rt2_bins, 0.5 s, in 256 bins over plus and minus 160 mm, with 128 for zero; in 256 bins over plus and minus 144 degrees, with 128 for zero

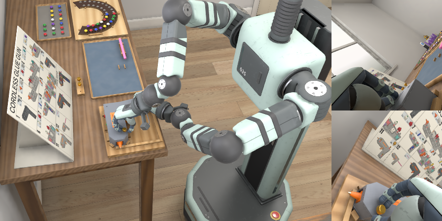R 543 -84 67, -1 0 -100, 76 -65 -1, 22, tips 13 22 104, 20 57 105, 5 56 105, -8 34 55. L 445 -196 60, 34 -65 -68, -31 60 -74, 0, tips 12 -40 102, 19 -43 106, 3 -42 106, -11 -39 102. Base. Camera 834 740 1096, -32 -60 -73, -90 43 4

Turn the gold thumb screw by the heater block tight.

0 128 127 127 128 128 180 187 128 128 128 128 128 128 128 128 128 128 128 128 128 128 128 128 128 128 254 128 127 128 128 128 128 128 128 128 128 128 128 128 128 128
